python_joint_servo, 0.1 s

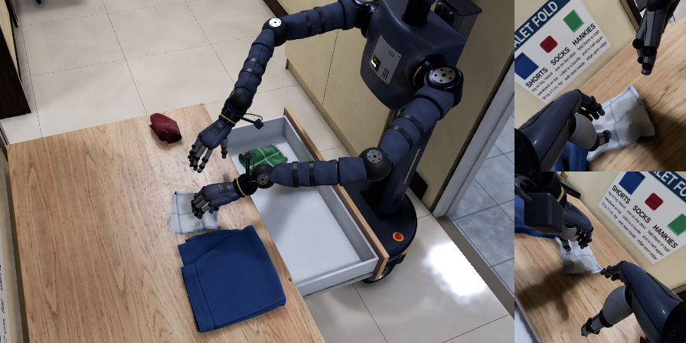R joints 82 9 -98 59 55 -36 45, 728 32 867, 19 9 -98, 89 41 21, 96, tips 15 -12 123, 21 104 125, 4 106 126, -12 107 122, -28 104 102. L joints 69 25 -81 51 43 -23 37, 801 183 837, 37 -8 -93, -91 19 -37, 30, tips 15 -24 124, 21 -69 125, 4 -69 126, -12 -70 121, -27 -72 109. Torso joints 653. Base. Camera 1085 1075 2046, -30 -60 -74, -92 38 6
right.servo_j([1.430, 0.165, -1.719, 1.024, 0.963, -0.631, 0.783])
right.gripper.move(0.096)
right.move_thumb(0.015, -0.012, 0.123)
right.move_index(0.021, 0.104, 0.125)
right.move_middle(0.004, 0.106, 0.126)
right.move_ring(-0.012, 0.107, 0.122)
right.move_little(-0.028, 0.104, 0.102)
left.servo_j([1.207, 0.441, -1.413, 0.895, 0.754, -0.407, 0.649])
left.gripper.move(0.030)
left.move_thumb(0.015, -0.024, 0.124)
left.move_index(0.021, -0.069, 0.125)
left.move_middle(0.004, -0.069, 0.126)
left.move_ring(-0.012, -0.070, 0.121)
left.move_little(-0.027, -0.072, 0.109)
torso.move(0.653)
base.move(0.000, 0.000, 0.000)

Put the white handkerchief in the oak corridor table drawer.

right.servo_j([1.430, 0.166, -1.719, 1.025, 0.963, -0.631, 0.783])
right.move_index(0.021, 0.106, 0.124)
right.move_little(-0.028, 0.104, 0.103)
left.servo_j([1.192, 0.427, -1.411, 0.866, 0.750, -0.383, 0.644])
left.move_middle(0.004, -0.070, 0.126)
left.move_ring(-0.012, -0.070, 0.122)
